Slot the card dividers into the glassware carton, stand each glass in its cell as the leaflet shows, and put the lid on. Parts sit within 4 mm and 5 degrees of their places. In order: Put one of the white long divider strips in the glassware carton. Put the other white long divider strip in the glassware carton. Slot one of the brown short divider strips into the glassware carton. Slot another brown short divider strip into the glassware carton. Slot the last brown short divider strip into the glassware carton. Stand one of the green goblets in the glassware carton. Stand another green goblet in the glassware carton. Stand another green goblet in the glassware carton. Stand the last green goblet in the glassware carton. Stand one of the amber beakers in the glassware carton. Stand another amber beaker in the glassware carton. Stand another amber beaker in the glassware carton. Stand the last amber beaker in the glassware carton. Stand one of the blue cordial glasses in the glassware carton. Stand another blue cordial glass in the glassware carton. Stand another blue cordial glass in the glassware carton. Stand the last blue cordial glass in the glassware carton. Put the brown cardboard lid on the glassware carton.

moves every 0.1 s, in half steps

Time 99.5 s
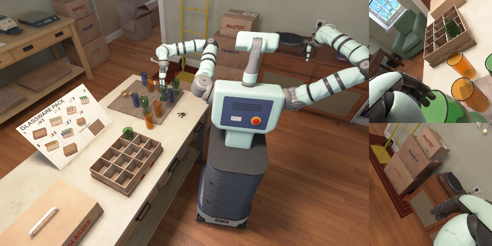C545 R672653539500600500516500599081t513490603i518589604m503590605e685618444 L457691525500600501498499600048t513492604i519432605m503431605e531640550

L480414467500506500500e489460490
L470440446e472472493
L460468424498504501500e456486501
L452486412498504501500e444490502
L447492408498506501500e434490500
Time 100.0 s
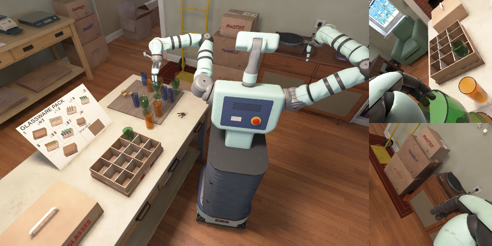C545 R672653539500600500516500599081t513490603i518589604m503590605e685618444 L448677509501600501502499600048t513492604i519432605m503431605e521632548

L447494406e428492498
L448494405498504501500e425486491
L448494405498506501500
L447494403499506503500
L448494405499504503500
